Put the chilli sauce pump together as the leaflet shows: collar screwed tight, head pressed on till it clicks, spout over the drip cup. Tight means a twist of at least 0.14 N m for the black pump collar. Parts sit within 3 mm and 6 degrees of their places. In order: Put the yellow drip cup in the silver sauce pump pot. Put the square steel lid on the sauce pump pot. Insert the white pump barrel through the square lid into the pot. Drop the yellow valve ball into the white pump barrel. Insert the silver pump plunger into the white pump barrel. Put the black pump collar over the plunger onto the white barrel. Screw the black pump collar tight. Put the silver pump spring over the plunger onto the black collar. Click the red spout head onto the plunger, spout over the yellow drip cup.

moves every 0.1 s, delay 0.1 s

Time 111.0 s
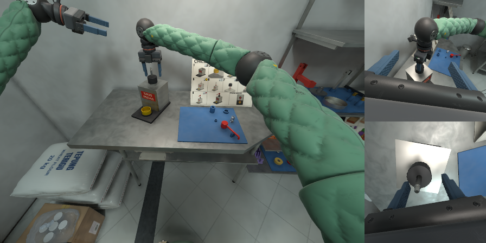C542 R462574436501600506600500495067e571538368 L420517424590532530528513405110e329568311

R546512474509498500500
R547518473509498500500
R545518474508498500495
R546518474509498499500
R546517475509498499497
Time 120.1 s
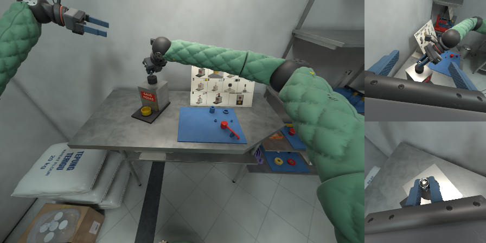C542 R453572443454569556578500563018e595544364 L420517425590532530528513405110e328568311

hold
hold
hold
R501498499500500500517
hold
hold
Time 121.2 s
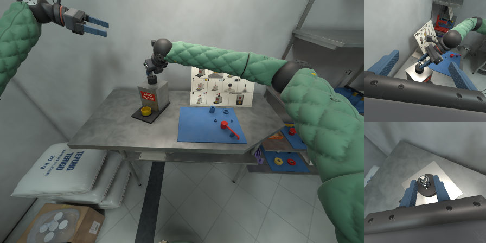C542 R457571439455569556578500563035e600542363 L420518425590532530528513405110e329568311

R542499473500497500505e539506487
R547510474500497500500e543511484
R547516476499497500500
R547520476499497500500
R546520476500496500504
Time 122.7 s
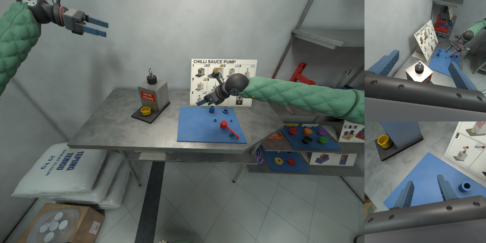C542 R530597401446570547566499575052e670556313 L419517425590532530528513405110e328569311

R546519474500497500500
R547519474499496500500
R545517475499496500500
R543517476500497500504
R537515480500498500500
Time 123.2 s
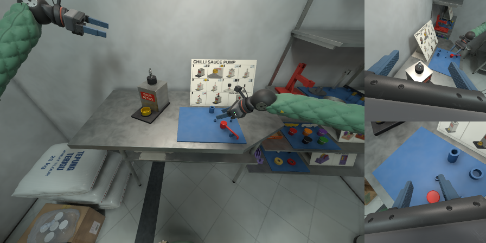C542 R554608388444570544561499579060e685558287 L419518425590532530528513405110e327569312

R526510485500498500500
R513505492
R504501497
hold
hold
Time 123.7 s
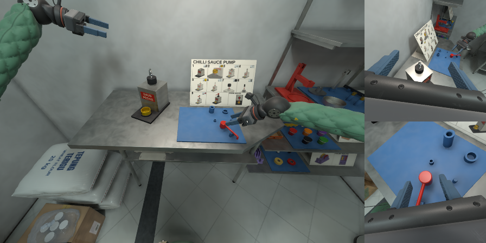C542 R561611385443570543560500580060e688558279 L419518426590532530528513405110e327569312

hold
hold
hold
R499499498
hold
hold
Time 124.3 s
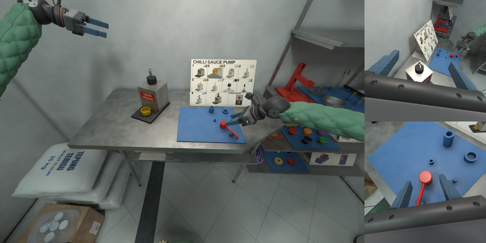C542 R561611384443570543560500580060e688558279 L419518426590532530528513405110e327569312

hold
R495507503e495500514
R490515506e492506520
R489518508e491508522
R491518506e490510520
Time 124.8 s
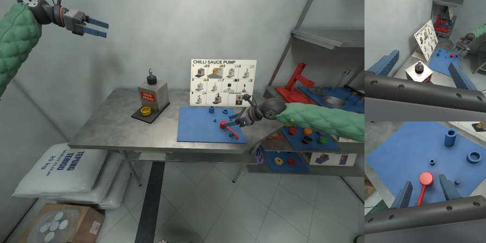C542 R558616386443570543560500580060e686559284 L419518426590532530528513405110e327569312

R492515505500500500500e492509517
R494511503
R496506501
hold
hold
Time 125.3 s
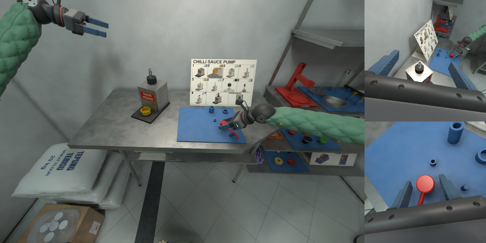C542 R554622389443570543560500580060e684561288 L419517425590532530528513405110e327569312

hold
R501499499500500500460
R501499499500500500460
R501499499500500500460
R500498499500500500460
hold
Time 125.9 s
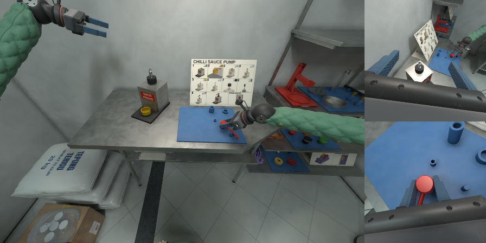C542 R555622389443570543560500580035e684561288 L419517425590532530528513405110e327569312

hold
R500492499
R500481499
R500470499
R498464499500501500500
R489462503500503500500
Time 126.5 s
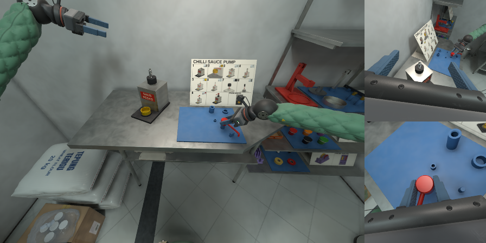C542 R555613389443570543560500580035e685558287 L419517425590532530528513405110e327569312

R477462509500506500500e486491530
R464466515500509500500e479492544
R457473518500511500500e471496553
R453480518500512500500e465501557
R453481518501512500500e462500556
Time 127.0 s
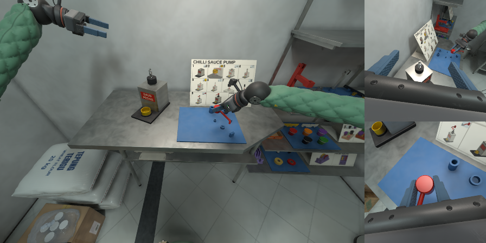C542 R538596396450571550571500570035e674555308 L419518426590532530528513405110e328569312

R452480518501512500500
R454479518501512500500
R455479518501512500500e452498551
R455479519500513500500e450494549
R455478518500513500500e448492546
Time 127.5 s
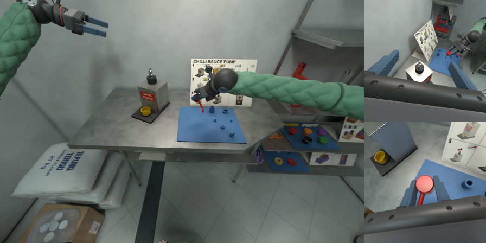C542 R513587406463570561585500553035e650553336 L419518425590532530528513405110e328569311

R456477518501512500500e445490543 Le504502506
R456475519501512500500e443489540
R458476518500511500500e442490535
R458474518500511500500e443486531
R459474517501512500500e440484528
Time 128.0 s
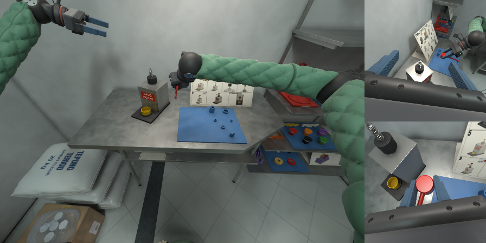C542 R488575417477571567595500532035e621545355 L419517425590532530528513405110e328568311

R458472517501512500500e439485525
R459473517501511500500e439485521
R459472518501511501500
R459473518500511501500
R464478516500510500500
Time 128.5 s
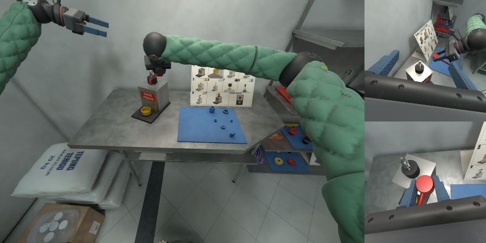C542 R465561427492570571599500511035e590535365 L420517425590532530528513405110e328568311

R472487512501508500500
R483494507501505500500
hold
hold
R502498498
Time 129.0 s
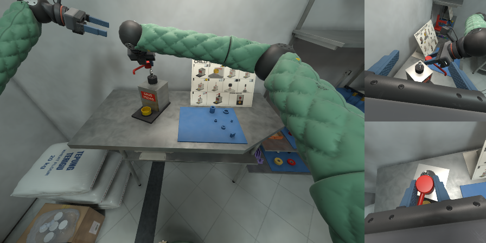C542 R455557432500570571600499501035e579532367 L420517425590532530528513405110e329568311

hold
R500499504
R500499513
R501499519
R502499522
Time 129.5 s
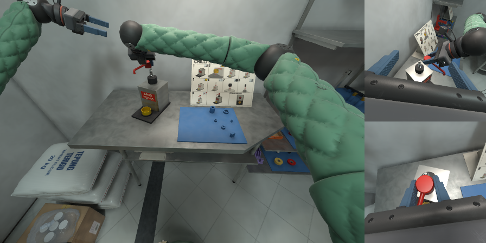C542 R455557436500570571600499501035e577533367 L420517425590532530528513405110e329568311

R503501519
R503504512
R502506505
R501506501
R501506499
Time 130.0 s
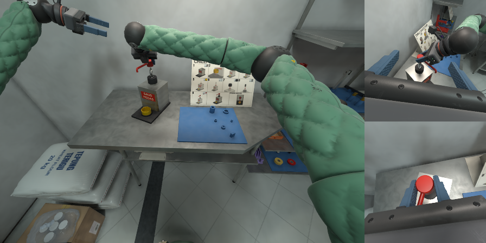C542 R455559443500570571600499501035e576535367 L420517425590532530528513405110e329568311

R501507499
R501507499
R501506499
R501505498
R501506498
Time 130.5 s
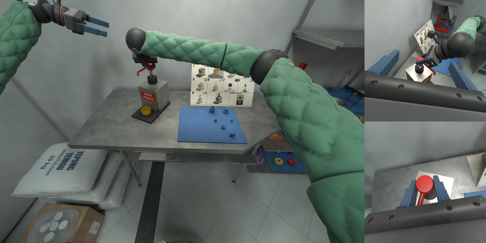C542 R455564444500570571600499501035e576537367 L420517425590532530528513405110e329568311

R501505498
hold
R501505499
hold
hold
R501501499
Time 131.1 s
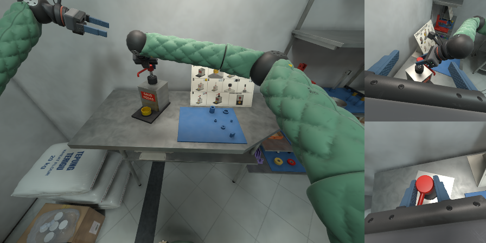C542 R455564444499569572600500501035e576538368 L420517425590532530528513405110e329568312

R501496499
R501490498
R501483498
R502479497e493492500
R502481497e493493500
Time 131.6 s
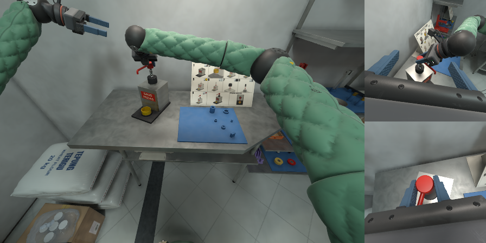C542 R455559443500570571600499501035e576534367 L420517425590532530528513405110e329568311

R501489498e491499501
R501495499e492502501
hold
hold
hold
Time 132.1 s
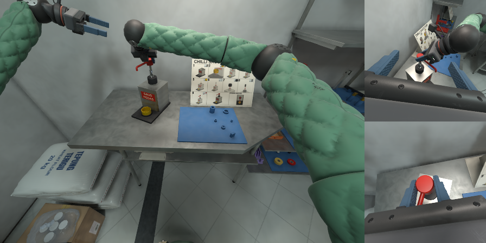C542 R455557444500570571600499501035e576532367 L420517425590532530528513405110e329568311

hold
R502497498
hold
hold
R502498498500501500500
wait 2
